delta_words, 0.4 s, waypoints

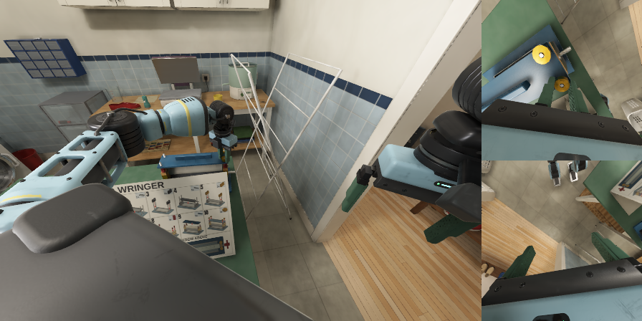R 247 247 145, 0 100 0, -89 0 45, 110. L -72 443 547, -1 100 -1, 79 1 -61, 27. Base. Head 27 40. Camera 1441, 0 64 77, 100 0 0

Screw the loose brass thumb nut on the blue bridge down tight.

R down 1 away 1 tipaway 0 L right 3 away 1 cw 27 tipright 1 close 10 B500500500
